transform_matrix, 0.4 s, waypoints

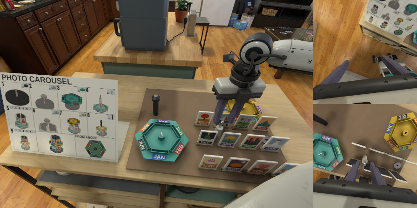R 359 -405 933, 0 0 -100, -39 -92 0, 41. L 402 362 1175, 0 0 -100, 0 -100 0, 128. Base. Head -26 44. Camera 144 -36 1352, 65 -32 -69, -44 -90 0
right matrix: 0.922 -0.388 -0.001 0.359 -0.388 -0.922 -0.002 -0.405 0.000 0.003 -1.000 0.933; gripper: 0.041
left matrix: 1.000 0.000 0.000 0.402 0.000 -1.000 0.000 0.362 0.000 0.000 -1.000 1.175; gripper: 0.128
base: 0.000 0.000 0.000
head: -0.454 0.767

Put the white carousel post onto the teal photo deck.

right matrix: 0.922 -0.388 -0.001 0.359 -0.388 -0.922 -0.002 -0.405 0.000 0.002 -1.000 0.879
left matrix: 1.000 0.000 0.000 0.403 0.000 -1.000 0.000 0.362 0.000 0.000 -1.000 1.175
